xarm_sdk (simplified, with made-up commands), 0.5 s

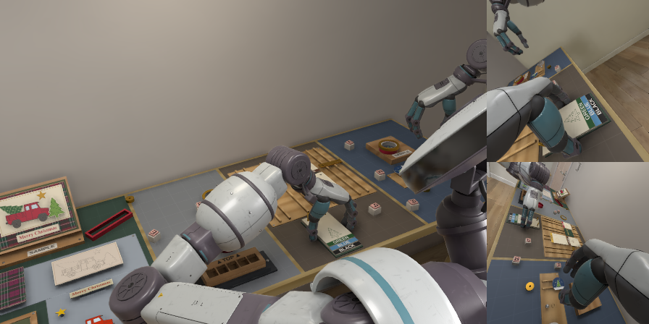R 729 -443 162, 0 0 -100, 51 86 0, 39, tips 22 28 153, 33 88 154, 9 88 154. L 613 -48 18, -1 0 -100, -8 100 0, 89, tips 21 -3 153, 34 -113 155, 9 -113 155. Base. Camera -238 490 819, 81 -29 -51, -37 -93 -5
right.set_servo_cartesian([728.8, -442.7, 162.1, 179.9, 0.2, 149.4])
right.set_gripper_position(280)
right.move_thumb(21.7, 28.4, 153.0)
right.move_index(33.5, 88.1, 154.4)
right.move_middle(8.7, 88.0, 154.3)
left.set_servo_cartesian([613.4, -47.9, 17.8, -179.9, -0.6, -175.3])
left.set_gripper_position(638)
left.move_thumb(21.4, -3.3, 153.2)
left.move_index(33.7, -112.9, 154.9)
left.move_middle(9.4, -113.2, 154.6)
base.move(0.0, 0.0, 0.0)

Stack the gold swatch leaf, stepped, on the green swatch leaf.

right.set_servo_cartesian([728.8, -442.9, 162.0, 179.9, 0.2, 149.4])
right.set_gripper_position(282)
right.move_thumb(21.8, 28.0, 153.1)
right.move_index(33.5, 88.4, 154.4)
right.move_middle(8.7, 88.3, 154.4)
left.set_servo_cartesian([622.4, -52.1, 54.9, -179.9, -0.6, -175.3])
left.set_gripper_position(644)
left.move_thumb(21.5, -3.1, 153.2)
left.move_index(33.7, -113.7, 154.9)
left.move_middle(9.4, -113.3, 154.6)
